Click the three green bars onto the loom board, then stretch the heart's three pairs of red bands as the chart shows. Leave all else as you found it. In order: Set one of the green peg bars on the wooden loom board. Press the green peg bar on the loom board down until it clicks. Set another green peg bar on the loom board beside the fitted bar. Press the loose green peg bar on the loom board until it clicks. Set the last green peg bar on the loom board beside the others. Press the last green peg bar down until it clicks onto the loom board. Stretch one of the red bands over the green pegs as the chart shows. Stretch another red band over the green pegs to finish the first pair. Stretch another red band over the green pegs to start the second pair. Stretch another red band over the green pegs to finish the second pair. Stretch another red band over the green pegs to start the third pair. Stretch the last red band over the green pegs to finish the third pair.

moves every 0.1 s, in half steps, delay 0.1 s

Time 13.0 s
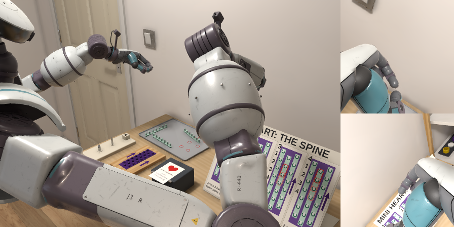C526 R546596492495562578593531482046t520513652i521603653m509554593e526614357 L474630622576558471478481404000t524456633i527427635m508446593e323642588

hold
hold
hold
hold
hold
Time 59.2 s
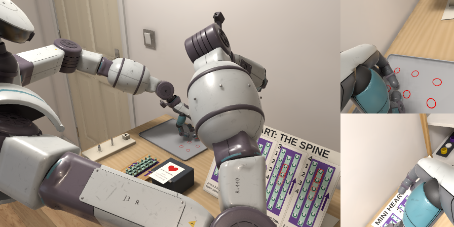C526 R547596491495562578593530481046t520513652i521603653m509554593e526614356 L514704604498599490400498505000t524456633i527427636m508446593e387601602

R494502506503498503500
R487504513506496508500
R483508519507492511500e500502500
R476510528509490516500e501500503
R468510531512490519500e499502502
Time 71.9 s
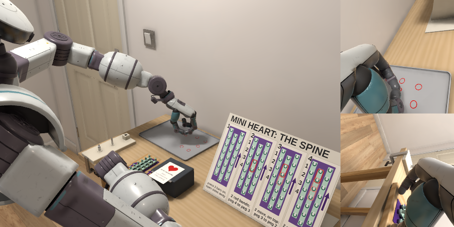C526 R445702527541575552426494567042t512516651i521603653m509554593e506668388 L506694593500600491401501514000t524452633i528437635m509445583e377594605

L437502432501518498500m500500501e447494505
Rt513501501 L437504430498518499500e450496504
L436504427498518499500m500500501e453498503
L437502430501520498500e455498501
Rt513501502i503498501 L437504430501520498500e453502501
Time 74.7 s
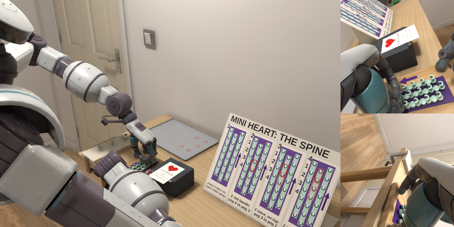C526 R445702527541575552426494567043t513516651i521603653m509554593e506668389 L466698548502600493414505550000t524452633i528437635m509446585e351593606

Ri502500501 L499510504
L501514504
L503514503
Ri503501500 L501502503
hold
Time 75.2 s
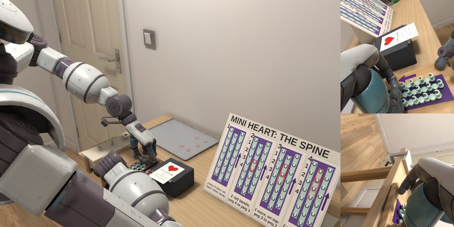C526 R445702527541575552426494566043t513515651i521602653m509554593e506668389 L466700549501600493413505550000t524452633i528437635m509446585e351594606

Rt515499501
Ri503501501
hold
hold
hold
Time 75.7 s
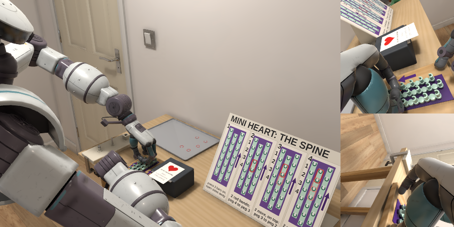C526 R445702527541575552426494567043t513516651i521603653m509554593e506668389 L466699549501600493413505550000t524452633i528437635m509446585e351594606

hold
Rt515499502
hold
L503502503499500497500
L502502505
Rt515498501 L497502509
L492502510
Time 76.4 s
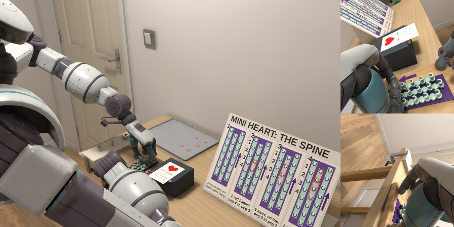C526 R445702527541575552426494567042t513516652i521603653m509554593e506668389 L466699549502600493413506550000t524452633i528437635m509446585e350594606

L490502511
Rt515498501 L489504513
L491504514
L489504513
L488504515
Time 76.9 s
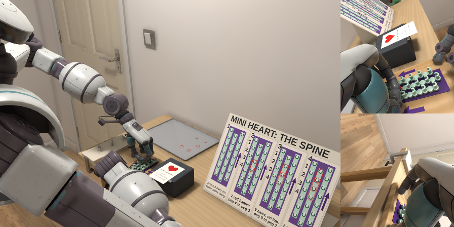C526 R445702527541575552426494567042t513516651i521603653m509554593e506668389 L463699552503600493413506550000t524452633i528437635m509446585e346595606

L489506513
Rt515497501i502502501 L495504509
hold
hold
L506502502t501496498i501504498m500500501
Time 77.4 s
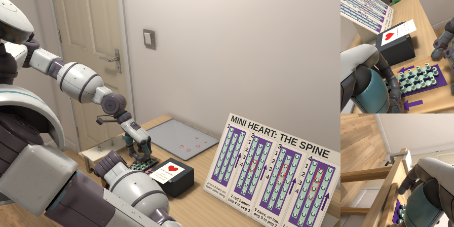C526 R445702527541575552425494566043t513516651i521603653m509554593e506668389 L460700553502600493413506550000t524452634i528437635m509446585e343595605

L509500499t501492496i502508496
L510500495t502487493i503512492m500500499
L509500492t502484491i503514490m500500496
L506502489i502515490
L503502486t502484491m500500496
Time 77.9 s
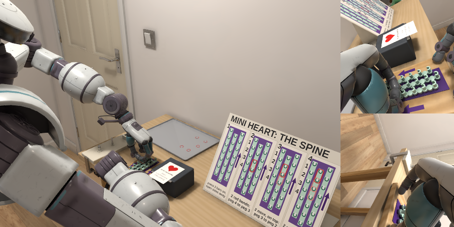C526 R445702527540575552425494566043t513515651i521603653m509554593e506668389 L462699552502600493413506550000t524451633i528437635m509446583e345595606

Rt516498502i503503501 L499500485m500499497e508492501
L497496484t502483490
Ri503503500 L498494482500502500500i503516489
L496494482m500499499
Ri502503500 L496492482t502482490
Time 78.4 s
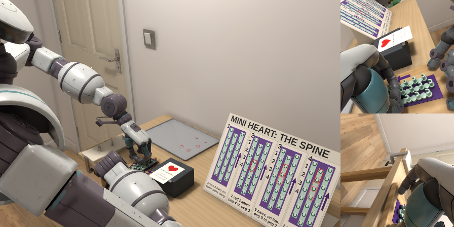C526 R445702527541575552426494566042t513516652i522603653m509554593e506668389 L461698546502600493414506550000t525451633i529437635m509445579e346594606

Rt515497501 L498494482
L498498482
Rt515496501 L497500484499500502500
L499508489
L499514496
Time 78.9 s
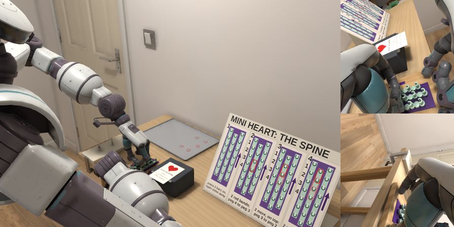C526 R445702527541575552426494567042t513516651i521603653m509554593e506668389 L460696541502600493414505550000t524451633i528437635m509444579e346594606

L500516500
L501514503
L498510506
Ri502504501 L492504510500498500500
L488502511500492500500
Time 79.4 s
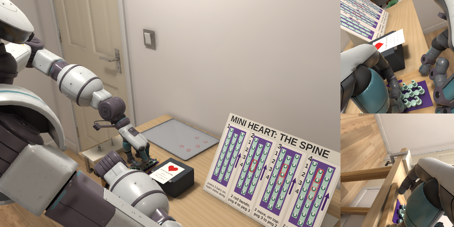C526 R445702527541575552426494567042t513516651i521603653m509554593e506668389 L460699541502600493414505550000t524451633i528437635m509444579e347595606

Rt514496501 L487502513500486500500
L489504513500478500500
L492502512500474500500
L492504510499470502500
L492504510500464500500
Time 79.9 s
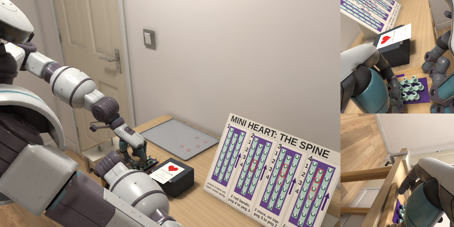C526 R445702527541575552425494566043t513516651i521603653m509554593e506668389 L457699544503600493406505533000t524451633i528437635m509444579e339598605

L494504511500462500500
L496504511500464500500
Ri503503500 L499504510502464501500
L499504508502462501500
L502504507500462500500e503518499
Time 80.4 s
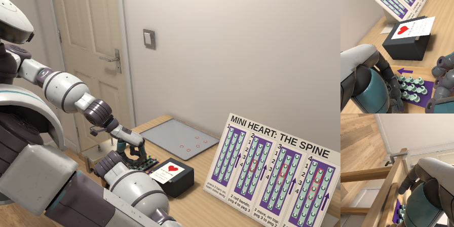C526 R445702527541575552425494566043t513516651i521603653m509554593e506668389 L456699546505600494400505499000t524451633i528437635m509444579e333605603

L502504507500464500500
L502504507502464501500
L502504505502462501500
L502504505503462499500
L502504505502464501500
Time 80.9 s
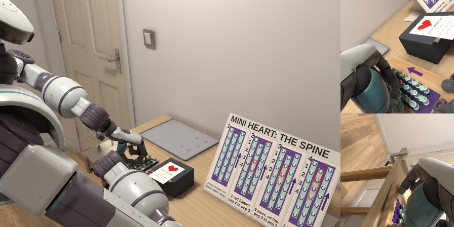C526 R445702527541575552426494567043t513516651i521603653m509554593e506668389 L456699547507600496407505465000t524451633i528437635m509444579e335610602

L501504503502464501500
L501504503502464501500e538522500
L501506503501464503500
Rt513496502i502503501 L501506503501466503500
L501506503502478501500
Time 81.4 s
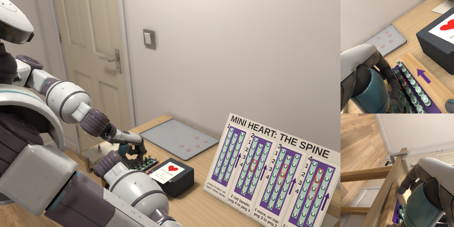C526 R445702527541575552426494567043t513516651i521603653m509554593e506668389 L456699547508600499424505435000t524451633i528437635m509444579e343616602

hold
hold
L508498503
Rt513495501 L511492504499502502500
L517492506499504502500
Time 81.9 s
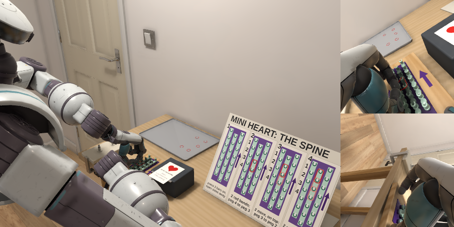C526 R445702527541575552426494567042t513516652i521603653m509554593e506668389 L457698547508600500428506431000t524451633i528437635m509444579e346619602

L521494507500508500500
L525500508500514500500
Ri503503500 L526504511498518499500
Rt513495501 L524504510498522499500e494482504
L518504510500524500500e492480504
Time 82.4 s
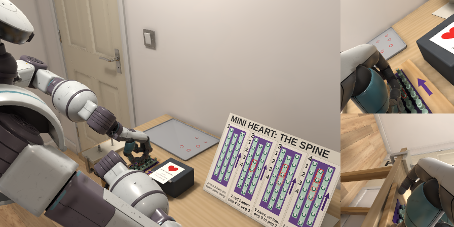C526 R445702527541575552426494567043t513516651i521603653m509554593e506668389 L462698549507600499421505439000t524451633i528437635m509444579e347617603

L512504508500516500500
hold
hold
Ri503503501
L501502503
L496498494
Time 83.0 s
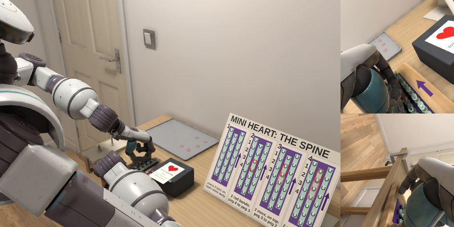C526 R445702527541575552426494567043t513516651i521603653m509554593e506669389 L464698550507600499415505447000t524451633i528437635m509444579e346615603

L493492485
L491492482
L494494485
L501500498
L506506513
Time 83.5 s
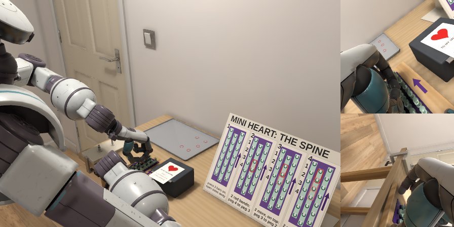C526 R445702527541575552426494567043t513515651i521603653m509554593e506668389 L462696546508600499415506447000t524451633i528437635m509444579e346615603

L510512520
L512512521
L513510517498504499500
L513508513498506499500
L508506509500504500500
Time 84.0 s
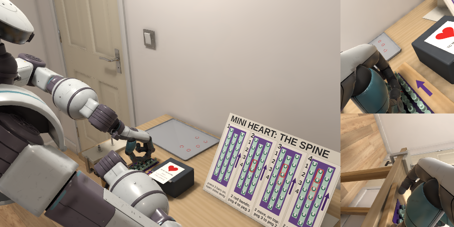C526 R445702527541575552426494567043t513515651i521603653m509554593e506668389 L464698549507600498415505448000t524451633i528437635m509444579e346615603

hold
L501502503
hold
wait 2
L504502506500512500500
L508500507500524500500e488478504
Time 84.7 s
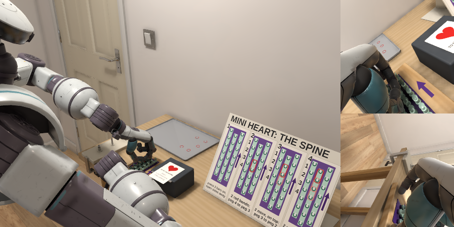C526 R445702527541575552426494567043t513515651i521603653m509554593e506668389 L465698550507600498414506450000t524451633i528437635m509444579e346615603

L508494507498532499500
L507490504498534499500
L503490503498534499500
L501494503498534499500
L502498501498534499500
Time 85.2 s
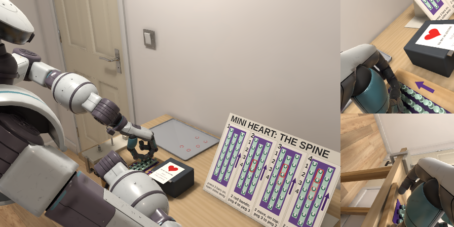C526 R445702527541575552426494567043t513515651i521603653m509554593e506669389 L466696551507600497403506476000t524451633i528437635m509444579e342609604

L502498501498534499500
Ri503504501 L503496503497534501500e501470504
L502496501497534501500
L503498499498534499500
Rt512496502 L501500498498536499500
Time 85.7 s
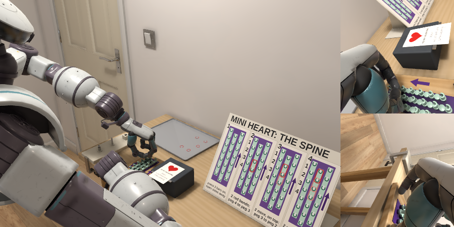C526 R445702527541575552426494567043t513515651i521603653m509554593e506669389 L466695550505600495400505508000t524451633i528437635m509444579e341602605

L500500500497536501500e521464505
L502500501499536502500
Rt512495501 L504500499500536500500
L503502499497534501500
L502502501497522501500e518490502
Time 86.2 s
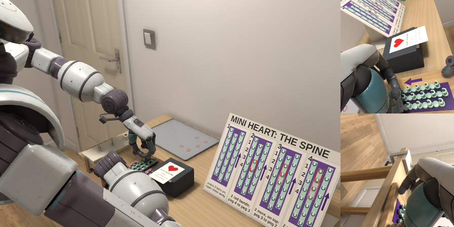C526 R445702527541575552426494567042t513516652i521603653m509554593e506668389 L466694549503600494409505541000t524451633i528437635m509444579e345595606

hold
L501502503
hold
hold
hold
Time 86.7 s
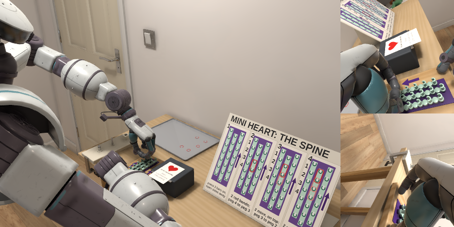C526 R445702527541575552426494567043t513516651i521603653m509554593e506668388 L465694549502600493413505550000t524451633i528437635m509444579e348594606

L522496522
Rt512494501 L543490547500496500500
L558494564499490502500e533494503
L564500571499482504500e539494503
Ri503504500 L568504574499480504500e544496502
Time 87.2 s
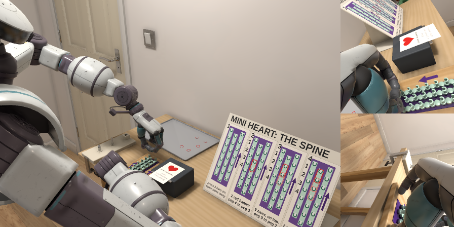C526 R445702527541575552426494567043t513515651i521603653m509554593e506668388 L475692559501600492411504545000t524451633i528437635m509444579e352593606

L568506574497480501500e544500500
Ri502504500 L567506576499478502500e547500499
L567506576499478502500e545500499
L568506574499478502500e547504497
L568506574499478502500e550504496
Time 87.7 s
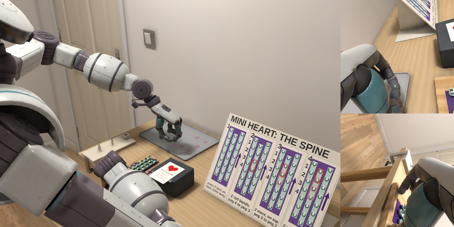C526 R445702527541575552426494567043t513515651i521603653m509554593e506669389 L493693579500600490404503527000t524451633i528437635m509444579e365593606

L568506574501480503500e555502494
Rt512495501 L565510575501480503500e558506492
L563520570499478502500e554512491
L555538561499480502500e555522489
Rt512495502 L536550542502488501500e544526490
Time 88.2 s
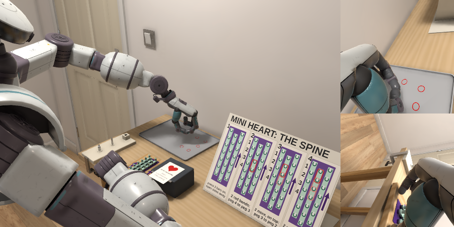C526 R445702527541575552426494567043t512515651i521603653m509554593e506668389 L510695597499599488400500507000t524451633i528437635m509444579e380596604

Ri503504501 L516552520e522526493
L504536508e510518497
L501516504
hold
hold
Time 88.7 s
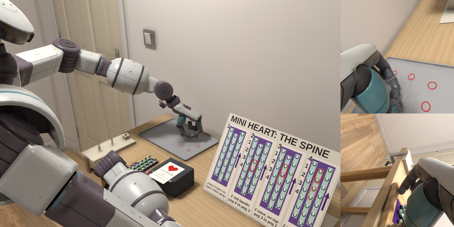C526 R445702527541575552426494567043t513516651i521603653m509554593e506669389 L514703601500599489400500504000t524451633i528437635m509444579e386601602

hold
hold
Ri504504500 L497510503
Rt513494501 L497514503
L501518503
L506516502t503483490
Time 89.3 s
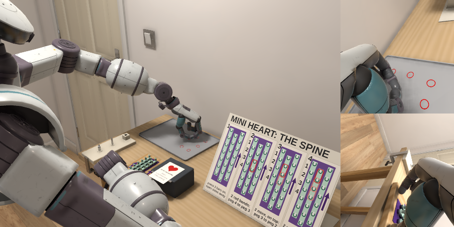C526 R445702527541575552426494567043t513516651i521604653m509554593e506669389 L513705601500599490400500504000t524451633i528437635m509444579e386602602

Ri503503501 L506512502t502489493i502509493m500501503
Lt501500498i500496498m500502509
Lt500508500i498487501m500502512
Lt500510501i498486502m500500506
Li498489502m500500503
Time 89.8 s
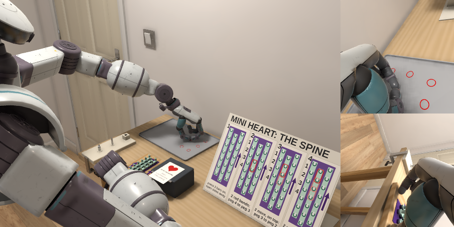C526 R445702527541575552426494567043t513516651i521603653m509554593e506669389 L514706601500599490400500504000t524454632i527429635m509446589e386603602

Li499496500m500500503
Lt500501500m500500503
Li500501500m500500503
hold
Ri503503501
L501498503
L501494503
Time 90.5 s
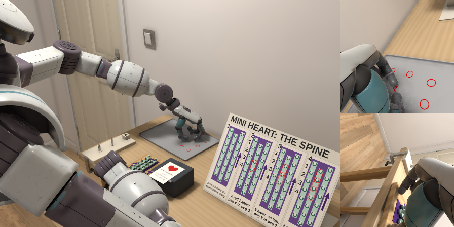C526 R445702527541575552426494567043t513516651i521603653m509554593e506669389 L514706601500599490400500504005t524460633i526423636m509446593e386603602

hold
hold
hold
L502504513t500497500i500504500
Ri503504501 L503504522500498500500t500498499i500502499
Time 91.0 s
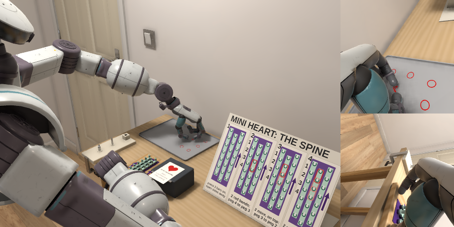C526 R445702527541575552426494567043t513515651i521603653m509554593e506669389 L514705601500599490400500504005t524460633i526423636m509446593e386603602

L502504518t501493497i501507497m500500497
Lt500498500i500502500m500499500
Lt501498499i501503499m500500499
Lt501493497i501508497m500500497
Lt500502501i500499501m500500501
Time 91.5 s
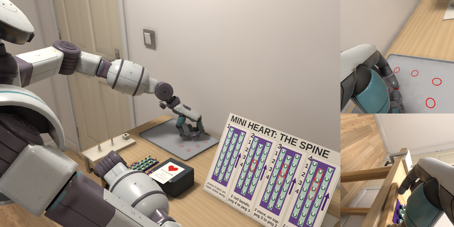C526 R445702527541575552426494567043t513516651i521603654m509554593e506669388 L514705604500599490400500503000t524456632i527428635m509446592e386603602

Lt499502502
hold
Rt513495501 L499504502
L484502486
Ri502504500 L465502467e471474509
